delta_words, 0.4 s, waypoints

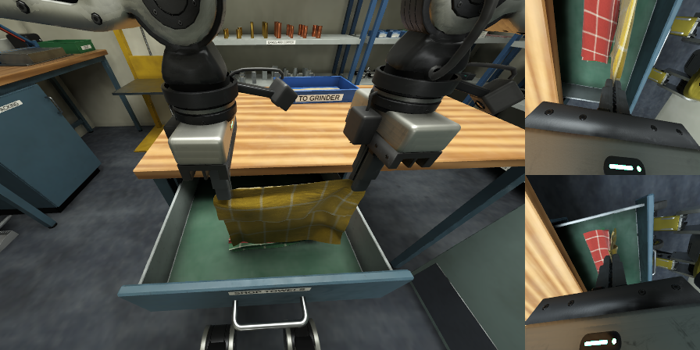R 151 194 194, 0 100 -1, 7 -1 -100, 3. L -59 199 181, 0 100 -1, 3 -1 -100, 3. Base. Head -3 43. Camera 1116, 0 68 73, 100 0 0

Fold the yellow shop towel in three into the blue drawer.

R down 25 away 23 tipaway 0 L left 2 down 25 away 22 tipaway 0 close 2 B500500500 E501500
